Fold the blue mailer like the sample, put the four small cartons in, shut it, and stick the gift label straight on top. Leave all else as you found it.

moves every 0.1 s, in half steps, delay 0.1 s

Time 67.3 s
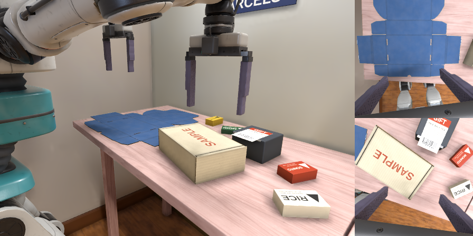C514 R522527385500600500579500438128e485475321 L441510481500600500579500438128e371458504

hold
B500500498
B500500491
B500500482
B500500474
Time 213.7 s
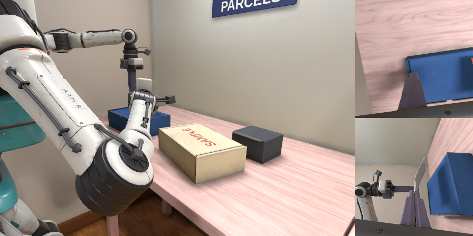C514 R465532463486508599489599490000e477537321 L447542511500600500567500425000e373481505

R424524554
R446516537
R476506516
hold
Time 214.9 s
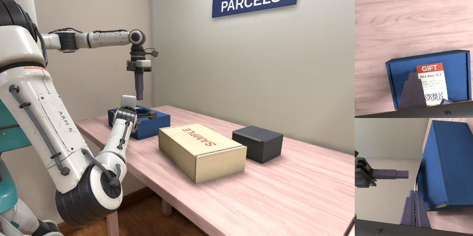C514 R452547473486508599489599490000e462552332 L458544499500600500567500426000e382481499

R500514500 L532514466
R500510500 L519508477
hold
hold
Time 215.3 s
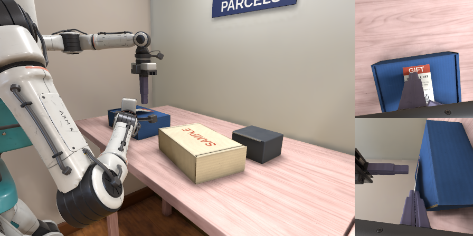C514 R452549473486508599489599490000e463552332 L464546492500600500567500425000e389482495

hold
hold
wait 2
R500498500
hold
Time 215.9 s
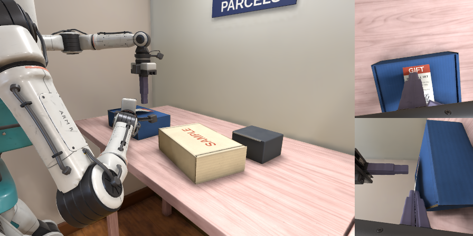C514 R452549473486508599489599490000e463552332 L464546493500600500567500425000e388482495

hold
hold
L506524493
L513546489
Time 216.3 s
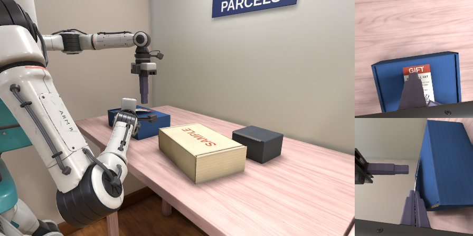C514 R452549473486508599489599490000e463552332 L464546493500600500567500425000e388482495

L510546492
R501500502 L503532497
L499518498
hold
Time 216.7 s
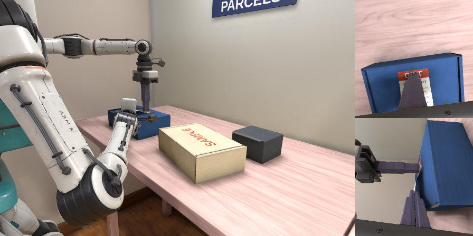C514 R452549473486508599489599490000e463552332 L465554491500600500567500425000e390487494

hold
R498500501500500500513
R500498500
R501496502
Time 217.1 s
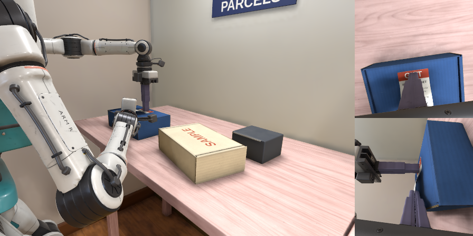C514 R452549473487508599489599490000e462552332 L465554491500600500567500425000e390487494

hold
R500500500
R500498500
R501498502
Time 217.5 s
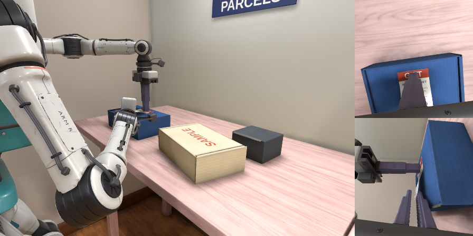C514 R452549473487508599489599490013e462552332 L465554491501600501567500426000e390487494

R501498497
R505498479
R508496456
R511492435
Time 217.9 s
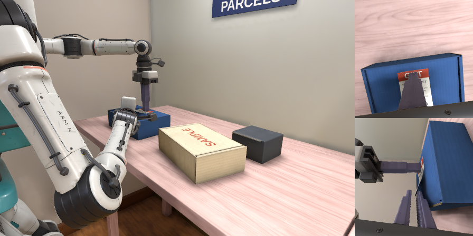C514 R452548471487508599489599490013e463551330 L465554491501600501567500426000e390487494

R511484425 L499508498
R510472423 L499498498
R512460426 L496486495
R508454443 L483478485
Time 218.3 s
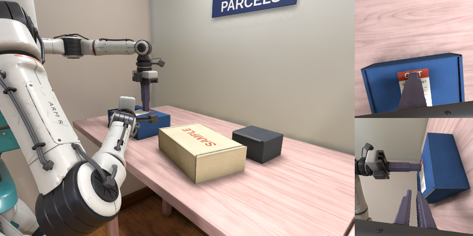C514 R454544456487509599489599490013e466542314 L465554491500600501567500425000e390487494

R504456462 L471482475e477482518
R502474482 L466498473
R500492496 L468512474
L480524482
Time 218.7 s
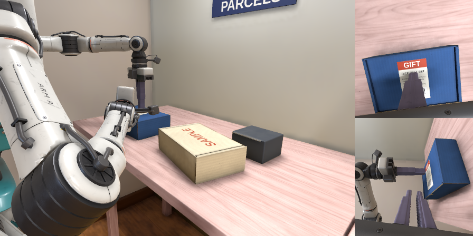C514 R455536446486509599489599490013e469531305 L460551486501600501567500425000e385484498

L493528492
L499520498
L500508500
L500498500
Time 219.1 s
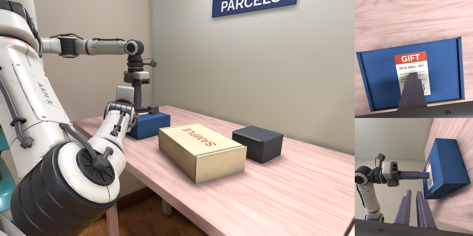C514 R455536446487508599489599490013e469531305 L457555484501600501567500425000e383486499

L497484497
L484478487
L471482477
L467498470
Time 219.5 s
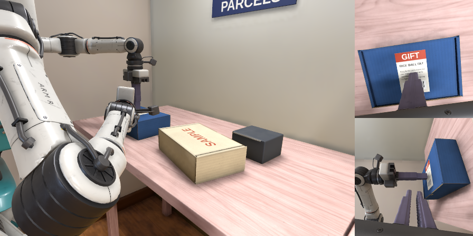C514 R456536446487508599489599490013e469532305 L456552483500600500567500425000e382485500

R500500500 L469512471
L480524482
L493526494e499504503
L499518498e502500499
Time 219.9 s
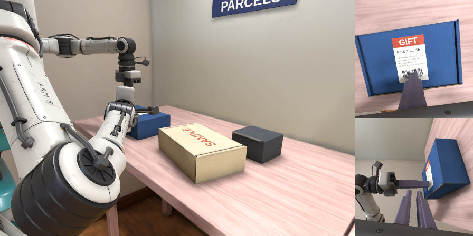C514 R455536446487508599489599490013e469531305 L450554477501600501567500426000e378487502

Re504496500
hold
hold
hold
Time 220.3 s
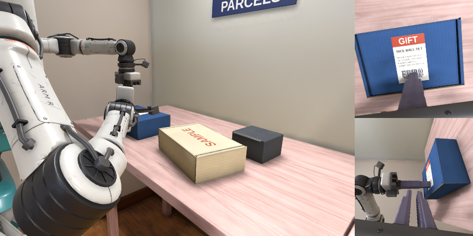C514 R455536446487508599489599490013e469532305 L449555477501600501567500426000e378486502

hold
hold
R503502501
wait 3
R502500499500500500540 L499486503499502503540
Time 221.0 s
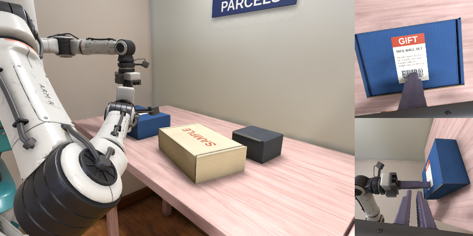C514 R456536446487508599489599490013e469532305 L449555477501600501567500426000e378486502

R501498497500500500540 L494464513499502503540
R500494494500500500540 L486452540498500501540
R500492489500500500540 L475454566499500498540
R501490487500500500540 L469460579500500500540
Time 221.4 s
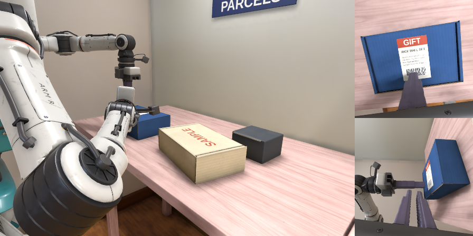C514 R456535446487508599489599490013e470531304 L448549481500600500566500425000e376483503

R503488486500500500540 L470462581500500500540
R505488485501500502521 L470460581500500500536
R501490487 L472464576
R499494492 L482478546
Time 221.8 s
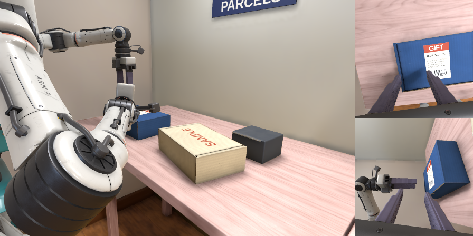C514 R456533442486508599489599490053e471526301 L441540499500600500566499425070e367480507

hold
L500500500
hold
hold
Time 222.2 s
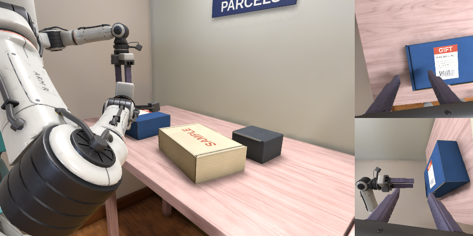C514 R456532441486508599489599491071e471525300 L439537505500600500566500425070e364479508

hold
hold
hold
hold
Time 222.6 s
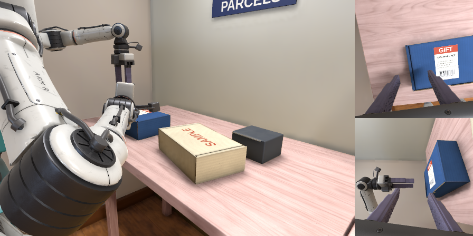C514 R456532441486508599489599491071e471525300 L439537505500600500566500425070e364479508

hold
hold
hold
hold
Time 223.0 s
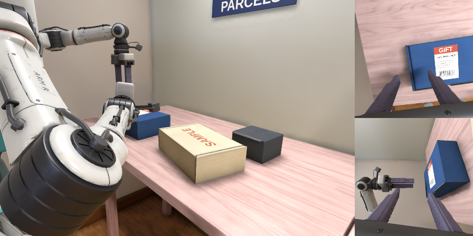C514 R456532441486508599489599491071e471525300 L439537505500600500566500425070e364479508

done
